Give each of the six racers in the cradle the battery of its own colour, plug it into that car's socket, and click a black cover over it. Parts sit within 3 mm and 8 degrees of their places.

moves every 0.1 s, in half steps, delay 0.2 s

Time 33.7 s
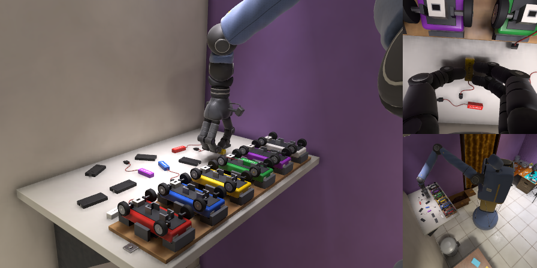C519 R514594511500600501441501419011t500481659i515515660m485514660e591443459

R464420433498482499500
R460436417498480499500
R461460402498480499500
R462480392498478501500e488484490
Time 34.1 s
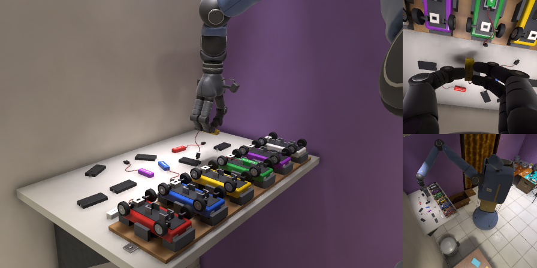C519 R508578499500600501450501413010t500481659i515515660m485514660e592432452

R473494389498478501500e489490495
R483500392498480499500
R497500401498482499500
R508500411498486501500
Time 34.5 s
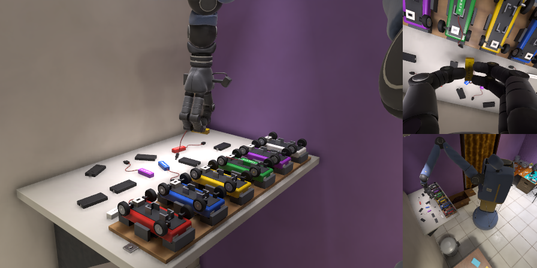C519 R500575475500600501466501406010t500481659i515515660m485514660e591428449

R515498429498490501500
R515498450498494501500
R510498474
hold
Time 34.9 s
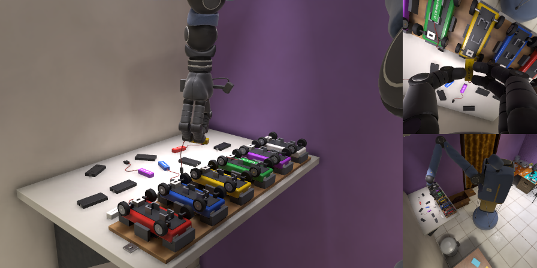C519 R502575459500600501474501403010t500481659i515515660m485514660e594427448

hold
hold
R512514495
R521530492500502500500
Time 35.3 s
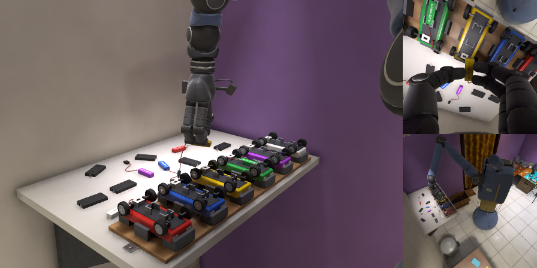C519 R503575459500600500474500403010t500481659i515515660m485514660e594427448

R528538490500508500500
R531536488500516500500
R536534484500522500500
R537530482500526500500
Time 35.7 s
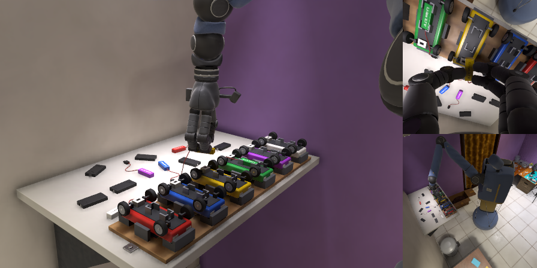C519 R508583457500600500468500405010t500481659i515515660m485514660e596430450

R534524483500528500500
R534520485500530500500
R531516487500530500500
R526512489500526500500
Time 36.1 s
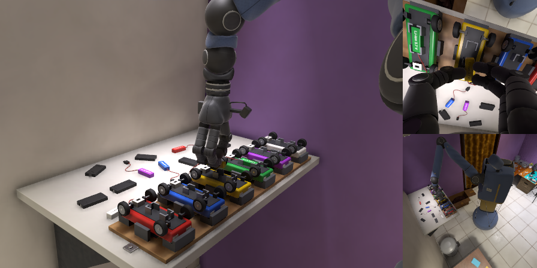C519 R515590454499600500450499414010t500481659i515515660m485514660e600433451

R517506493501514498500
hold
hold
R501498498
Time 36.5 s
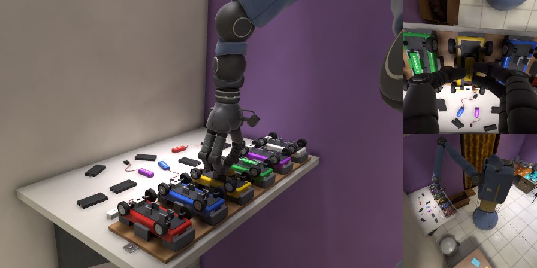C519 R518592453500600500440500420010t500481659i515515660m485514660e602433451

hold
hold
hold
R501498498502502501500
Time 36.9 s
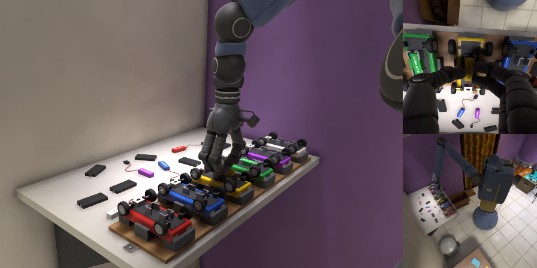C519 R518592453500600500440500420010t500481659i515515660m485514660e601433451

R501498496
R501500496500502500500
R501504496
R501506498
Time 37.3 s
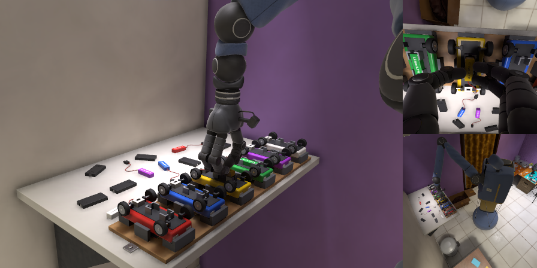C519 R518592452500600501439500421010t500481659i515515660m485514660e601433451

R501506498
R501504498
hold
R501496498
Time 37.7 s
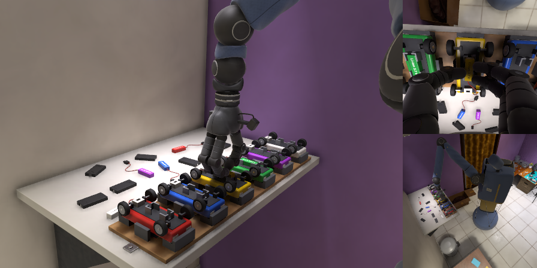C519 R518594452500600500439500421010t500481659i515514660m485514660e601435452

hold
hold
hold
hold
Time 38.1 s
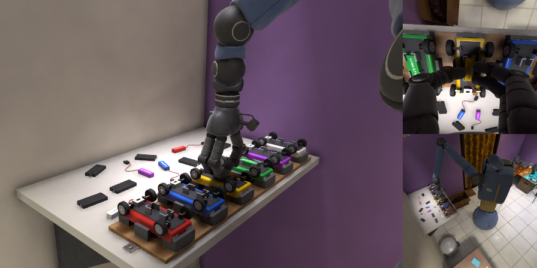C519 R518594452500600500439500421010t500481659i515514660m485514660e601435452

hold
Rt500504498m500496499
R502494499t500501499i500499499m500499499
R502488499t500499500i500501500m500501500
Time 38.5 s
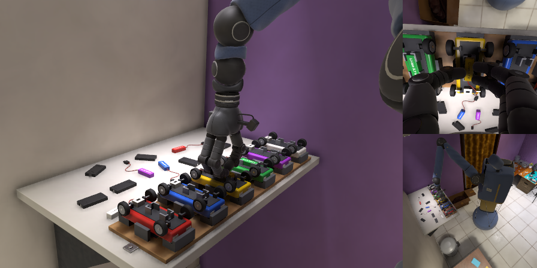C519 R518594452500600500439500421010t500481659i515514660m485514661e601434452

R499480498t500498500i500502500m500503500
R489458503t500496500i500504500m500504500
R471444512t500491500i500510500m500510500
R439460528t500493500i500510500m500509500
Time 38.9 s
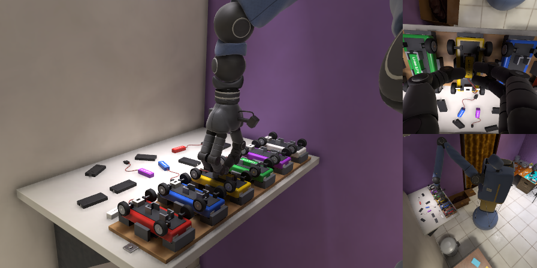C519 R517589453500600500439500421014t500479659i515516660m485516660e602432450

R412488542
R399508549
R397512550500498500500i500501500
R398510548
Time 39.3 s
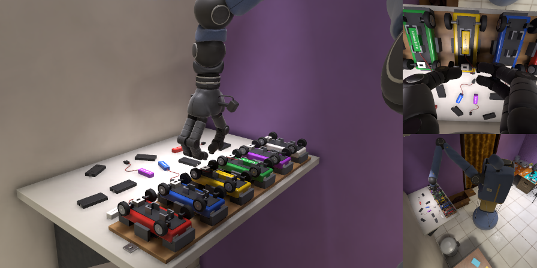C519 R498586462501600500439500421030t500472659i515526660m485525661e591436455

R398508546
R398508546501498502500e417554533
R400512547e418554527
R412524542
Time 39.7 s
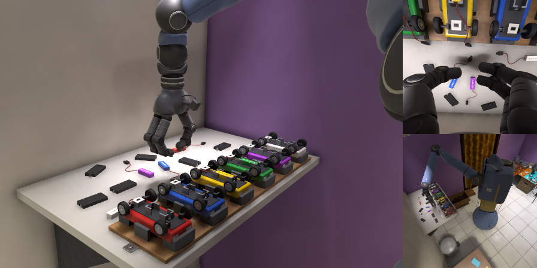C519 R479588472500600499439500420031t500472659i515526660m485525661e574446462

R429538535
R460540521504498501500
R486536506
R499520498
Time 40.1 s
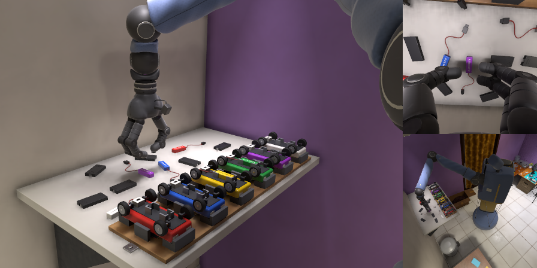C519 R463595479501600499440500420031t500472659i515526660m485525661e560458467

R502504499501500502500
hold
hold
R502520501500502500500
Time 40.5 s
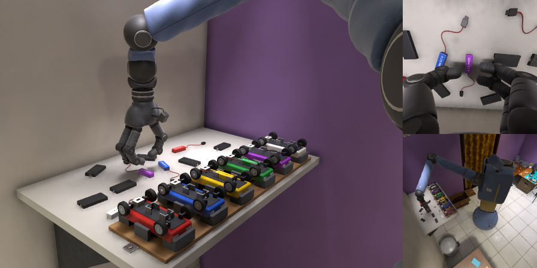C519 R463598479500600500440500420031t500472659i515526660m485525661e560460468

R505540506
R505548506500502500500
R503538503
R502518499
